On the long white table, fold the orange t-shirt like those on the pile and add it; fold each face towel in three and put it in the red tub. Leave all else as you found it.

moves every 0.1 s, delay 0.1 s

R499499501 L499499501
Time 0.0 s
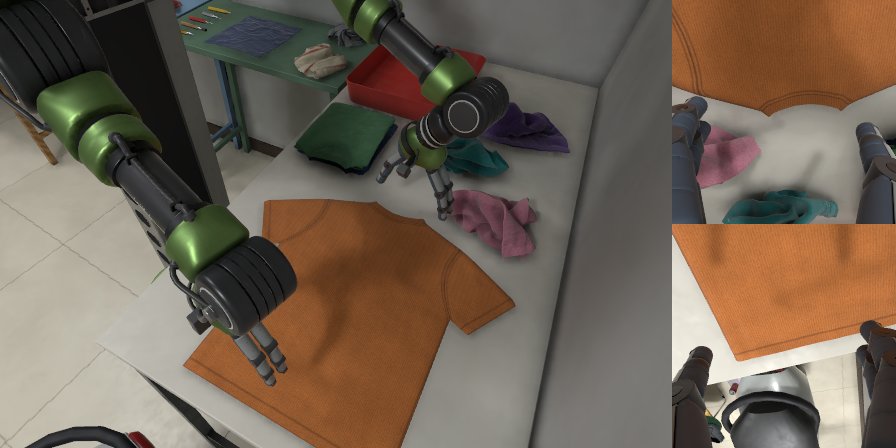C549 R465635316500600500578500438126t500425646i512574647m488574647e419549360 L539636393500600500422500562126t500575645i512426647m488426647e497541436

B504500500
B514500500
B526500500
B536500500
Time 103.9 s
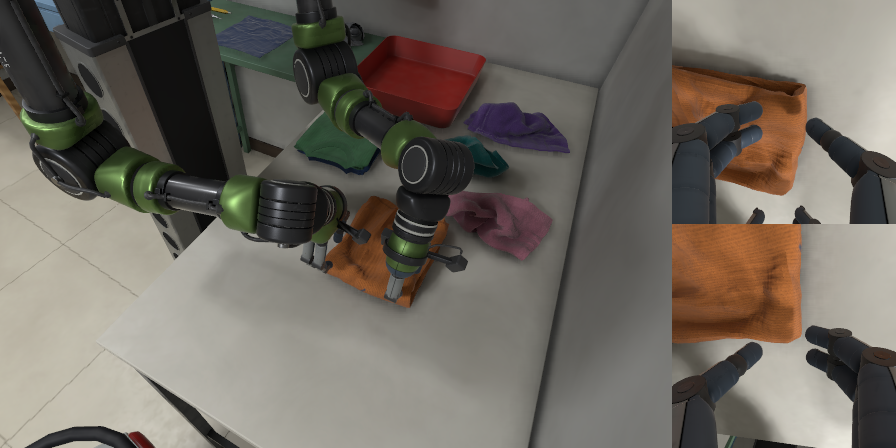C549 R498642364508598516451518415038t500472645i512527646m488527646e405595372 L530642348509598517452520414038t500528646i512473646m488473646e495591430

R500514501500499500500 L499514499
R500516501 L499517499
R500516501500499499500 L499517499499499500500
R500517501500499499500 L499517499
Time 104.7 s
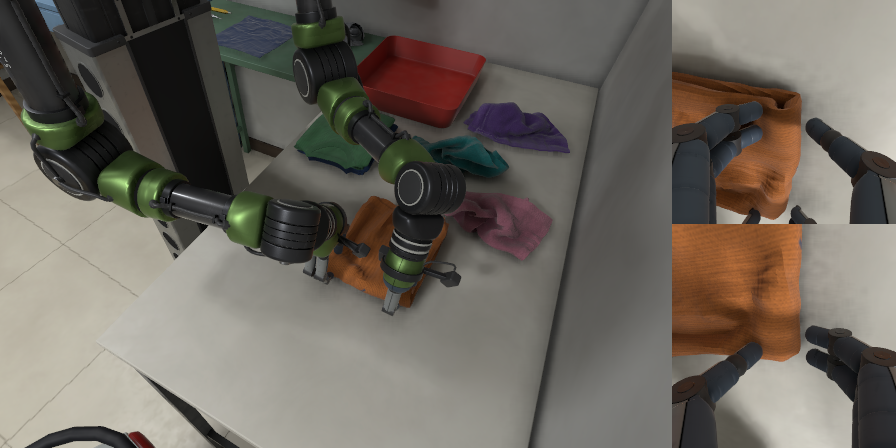C549 R499652364509598517453519414038t500472645i512527646m488527646e405595371 L530652347509598517453519414038t500528646i512473646m488473646e495592430

hold
L500501500
hold
hold
hold
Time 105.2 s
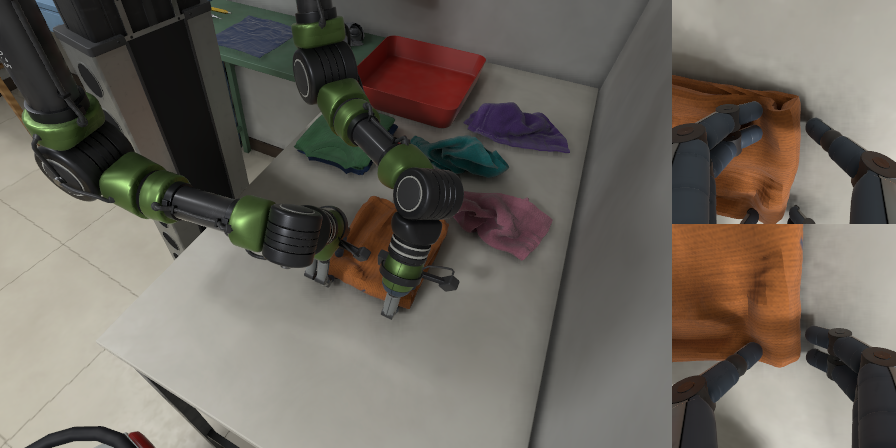C549 R499654364509598517453519414038t500472645i512527646m488527646e406595371 L530654347509598517453519414038t500528646i512473646m488473646e495591430

hold
R499501501 L500500501
L500501501
hold
R500501501 L499501501
L499501501
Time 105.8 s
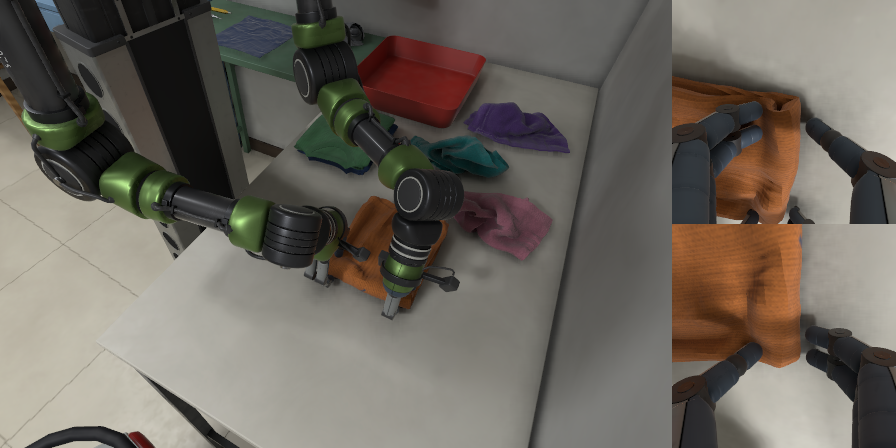C549 R499654364509598517453519414038t500472645i512527646m488527646e406595371 L530654347509598517453519414038t500528646i512473646m488473646e495591430

hold
R500501501
L500501502
R499501501
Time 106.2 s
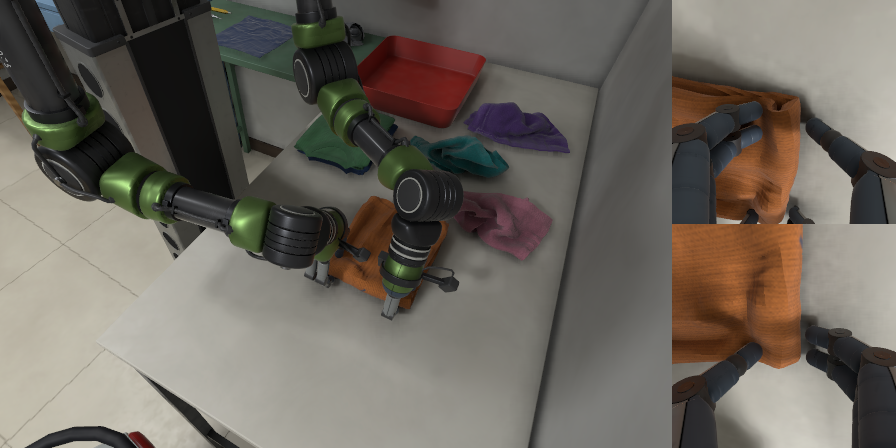C549 R499655364509598517453519414038t500472645i512527646m488527646e406595371 L530655347509598517453519414038t500528646i512473646m488473646e495591430

R499501501
L499501501
R500501501
hold
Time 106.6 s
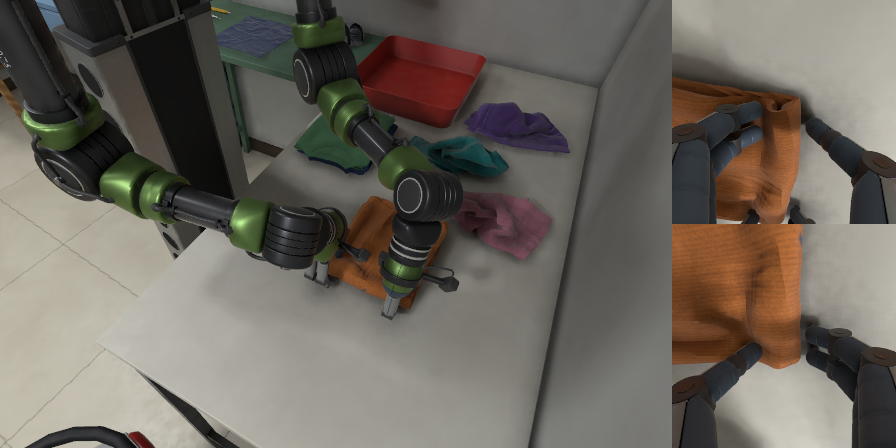C549 R499655364509598517453519414038t500472645i512527646m488527646e406595371 L530655347509598517453519414038t500528646i512473646m488473646e495592430

Rt500500501
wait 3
R500500501t500506500i500495500m500495500 L501500502t500494500i500504500m500505500
R500500502
R501500503t500506499 L501500504i500504500
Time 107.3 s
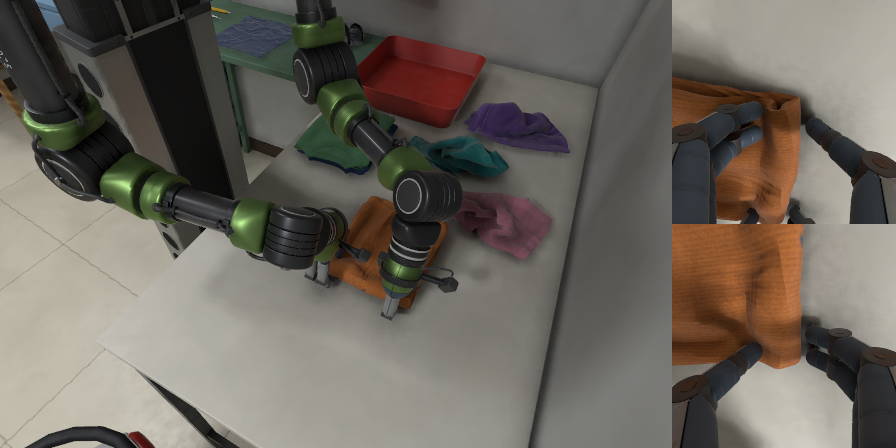C549 R499655364509598517453519414037t500473646i512527646m488527646e406595371 L530655347509598517453519414037t500528646i512473646m488474646e495592430

R501500504t500506499i500495500m500495500 L501500504t500494500i500504500m500505500
R501500504t500506500i500495500m500495500 L501500504t500494500i500504500m500505500
R501500504i500495500 L501500504i500504500m500505500
R501500504t500505500i500495500m500495500 L501500504t500494500i500504500m500505500
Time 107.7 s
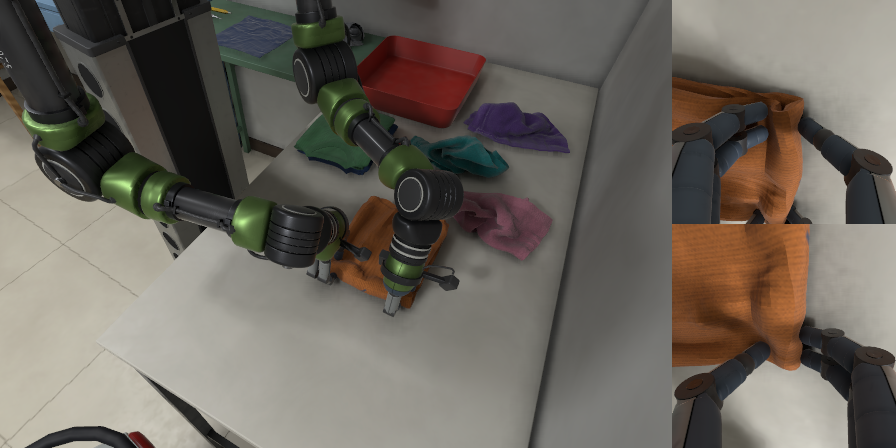C549 R500655365509598517453519414024t500480645i512521647m488521647e406595371 L531655348509598517453519414024t500520646i512478646m488479647e495592431

R501501504t500506500i500495500m500495500 L501500504t500494500i500504500m500505500
Rt500506500i500495500m500495500 Lt500494499i500504500m500505500
Rt500506500i500495500m500495500 Lt500493499i500505500m500506500
R500500501t500507499i500495500m500494500 Lt500493499i500505500
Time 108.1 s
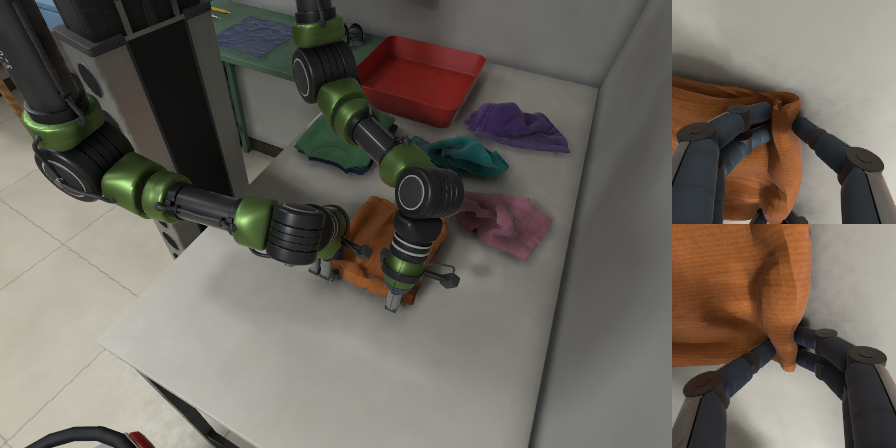C549 R500655366509598517453519414015t500485646i512516647m488516647e406595371 L531655349509598517453519414016t500515646i512481646m488483647e495592431

Rt500507499i500495500m500494500 Li500505500m500506500
Rt500502499i500494499m500494499 Lt500494500i500506500m500507499
Ri500494499m500493499 Lt500499500i500506500m500508499
Ri500493499m500493499 Li500507499m500503498
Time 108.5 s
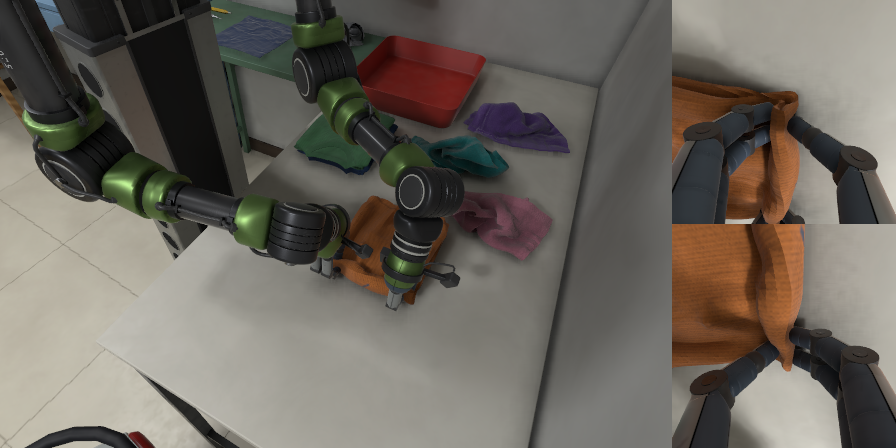C549 R500655366509598517453519414008t500488646i512512647m488513648e406595371 L531655349509598517453519414009t500511646i512484647m488485648e495592431

Rm500493499 Li500508499
Ri500494499m500493499 Li500508499
Rt500502499i500493499m500492499 L500501500i500508499
Rm500492499 Lt500496498i500504498m500502499
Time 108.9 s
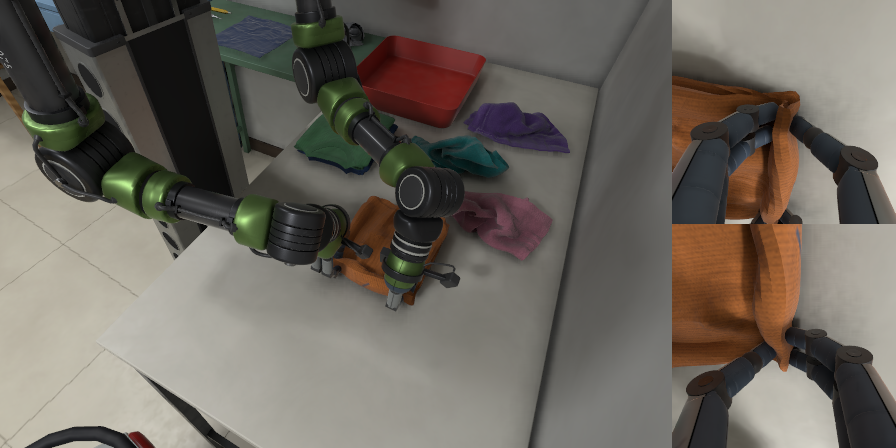C549 R500655366509598517453519414007t500485646i512509647m488509648e406595371 L531655349509598517453519414009t500512647i512488648m488485647e495592431

Ri500493499m500496498 Lt500490496i500508496m500506498
Ri500497499m500495498 Lt500485493i500512494m500511496
Rt500511496i500493497m500491496 Lt500482491i500516493m500514495
Rt500516493i500489494m500486494
Rt500520491i500486492m500483492 Li500515494
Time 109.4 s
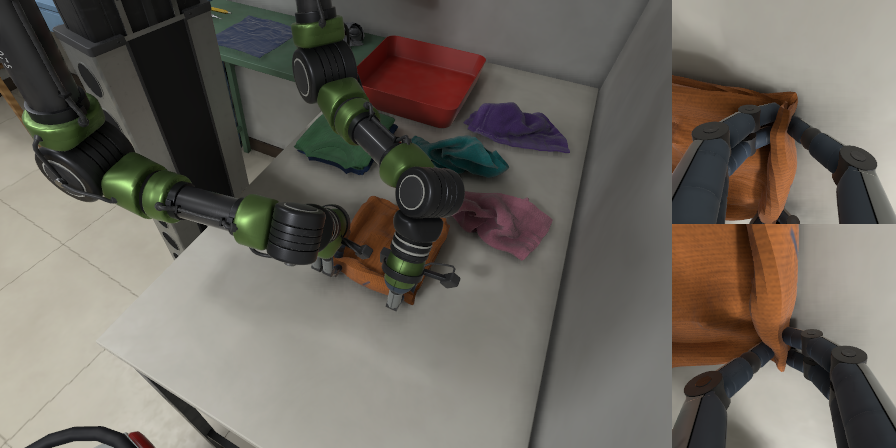C549 R500655366509598517453519414005t500485646i512506647m488507648e406595371 L531655349509598517453519414005t500510645i512489647m488487646e495592431

Ri500486493
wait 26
R499500501500499500500 L500500500
R499496501 L500496501
R500491501 L500491501499499501500
R500484502499499501500 L500484502498499501500
R500478504498498501500 L500478503498498501500
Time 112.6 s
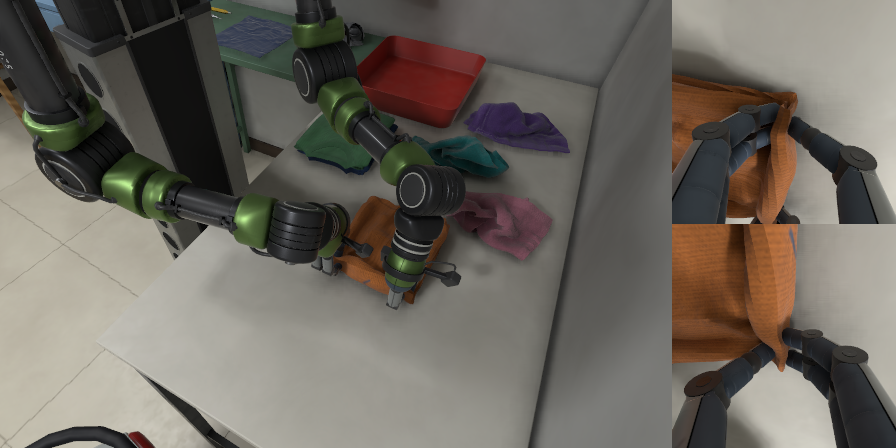C549 R500654366509598517453519414004t500485646i512506647m488506648e406595371 L531654349509598517453519414004t500510645i512489647m488487646e495592432

R500473505497498501500 L500473505497499501500
R499470507497499501500 L501470507497499502500
R499469508496500501500 L500469509496499502500
R499468509495500501500 L500468510495500503500
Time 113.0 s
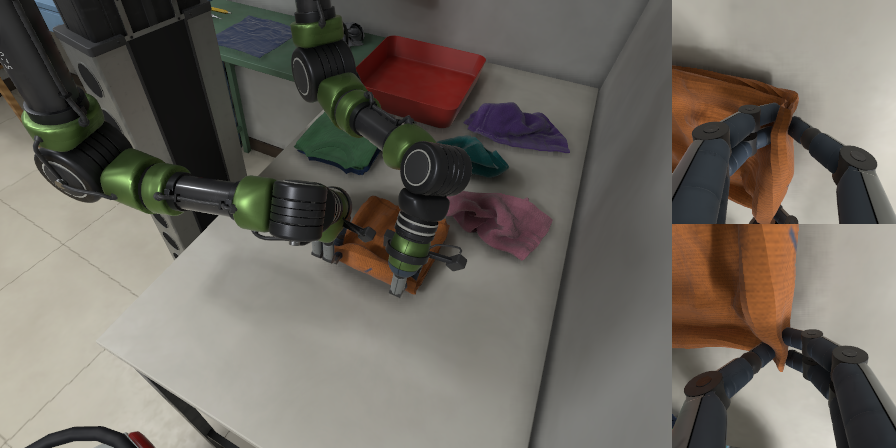C549 R500645367507599514454516412004t500485646i512506647m488506648e406595370 L532645351507599513454515412004t500510645i512489647m488487646e494593434

R499469511493500501500 L499468511495500503500
R498469512493500501500 L499469513494500503500
R497470514493500500500 L498470514494500503500
R497471515494500500500 L497471516494500502500
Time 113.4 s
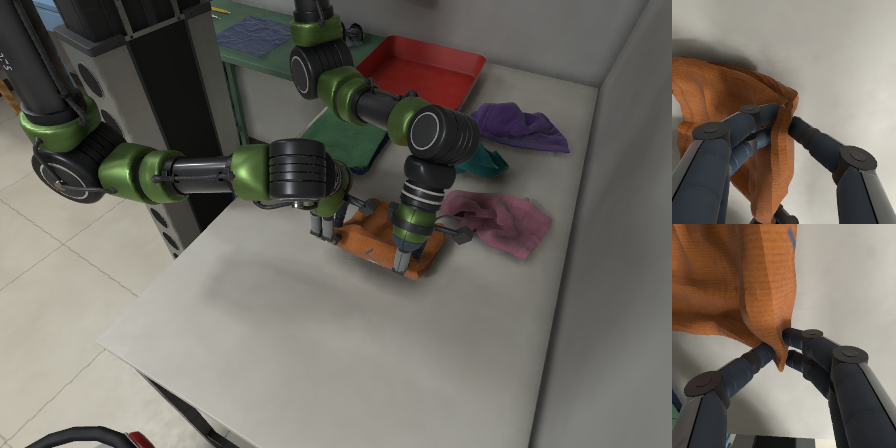C549 R500635371506600507454509412004t500485646i512506647m488506648e405595370 L531635354504600507454508412004t500510645i512490647m488488646e493593437

R497473516494500500500 L497474516495500501500
R497476516494500500500 L497477516495500500500
R497480514495500500500 L497481514496500500500
R497485511496500500500 L497485512496500500500
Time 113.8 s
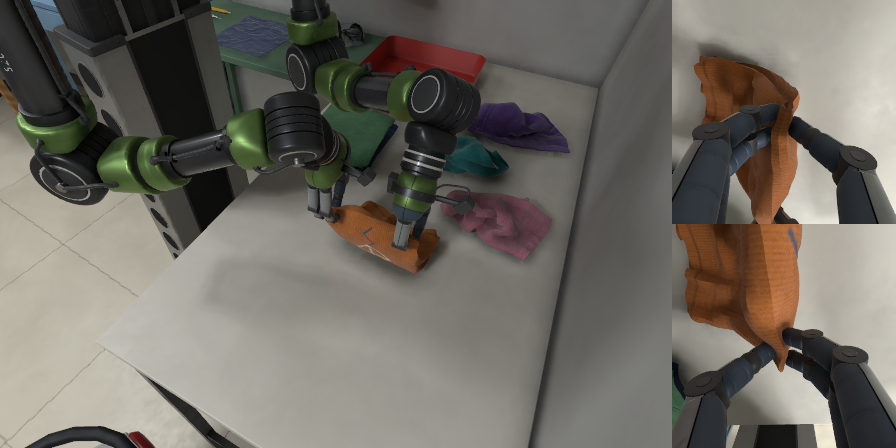C549 R499627375506600500454503411004t500485646i512506647m488506648e405595369 L531627359503600501454502411004t500510645i512490647m488488646e491594442

R498491507 L498490508
hold
hold
R499499501
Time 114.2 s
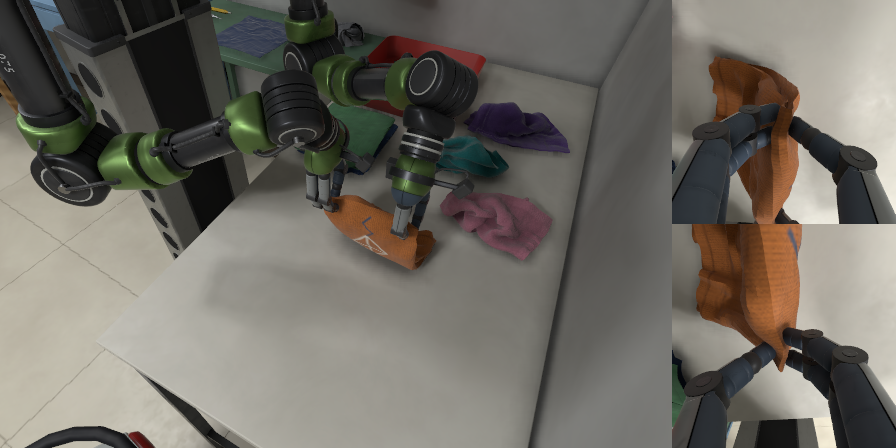C549 R498624377506600497454500411004t500485646i512506647m488506648e405595368 L530624361503600498454500411004t500510645i512490647m488488646e490595445

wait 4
R499498500 L499498500
R499493500e500494500 L499493500e500494500
R499486500e500487500 L499486500e500486500
R500478501e501478500 L499478500e500478500
